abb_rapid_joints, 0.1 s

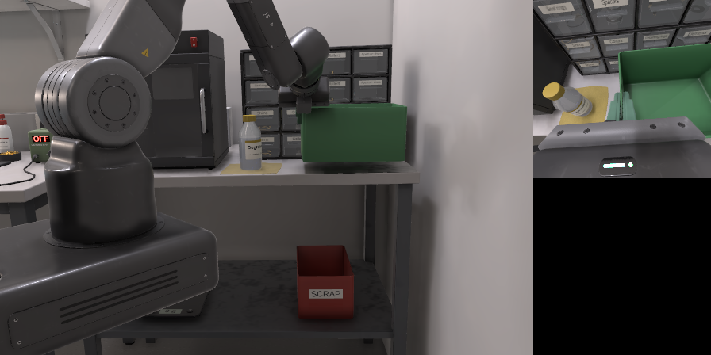R joints -4 39 108 -77 -32 46, 619 139 868, 53 55 -65, 72 -70 -1, 3. Torso joints 358. Camera -197 -640 964, 65 73 -21, 74 -67 -3
MoveAbsJ [-4.0,38.5,107.8,-77.4,-31.6,45.5], vmax, fine, tool0;
g_MoveTo 2.9;
Set_torso [357.7];

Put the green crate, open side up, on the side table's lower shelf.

MoveAbsJ [-4.6,36.0,112.7,-70.9,-31.8,38.8], vmax, fine, tool0;
g_MoveTo 0.1;
